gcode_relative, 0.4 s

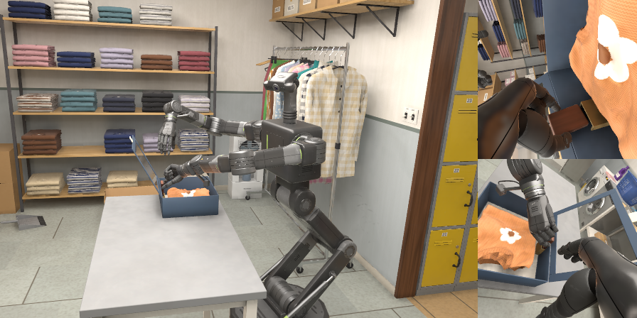R 480 -355 232, 0 1 -100, 50 87 0, 96, tips 15 -12 123, 21 105 124, 4 106 126, -13 106 121, -28 104 103. L 557 -194 106, 79 -17 -58, 18 98 -3, 23, tips 15 -20 124, 15 -71 125, 6 -45 65, -10 -42 58, -22 -41 52. Base. Camera 998 1548 713, -41 -87 -26, -91 42 4

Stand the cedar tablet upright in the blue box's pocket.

T2 G91 G1 X0.1 Y1.1 Z-1.8 A0.0 B0.0 C0.0 S7.7
T2 M100 (thumb) -0.8 1.5 0.0
T2 M100 (index) -0.8 -2.1 0.2
